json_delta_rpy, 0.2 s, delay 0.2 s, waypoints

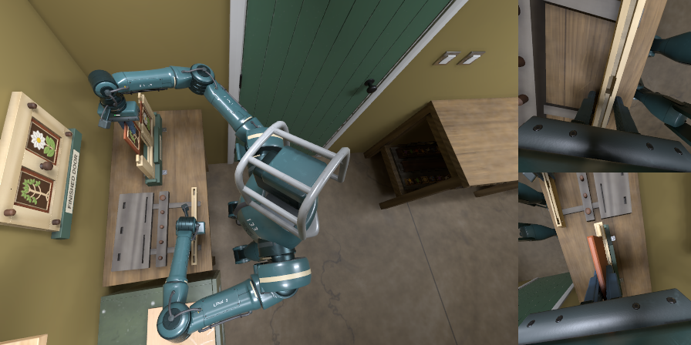R 509 -344 330, 0 15 -99, 100 0 0, 7. L 336 15 44, 0 0 -100, -100 5 0, 33. Base. Camera 208 142 1132, -17 -32 -93, -98 14 13

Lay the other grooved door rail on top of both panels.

{"right": {"position": {"x": -0.2, "y": 0.1, "z": -16.2}, "rotation": {"roll": -0.3, "pitch": -0.7, "yaw": -0.5}, "grip": 0.00}, "left": {"position": {"x": 0.0, "y": 0.0, "z": -7.0}, "rotation": {"roll": 0.1, "pitch": 0.3, "yaw": 0.0}, "grip": 0.08}, "base": {"forward": -0.5, "left": -0.5, "turn_left": 0.0}}
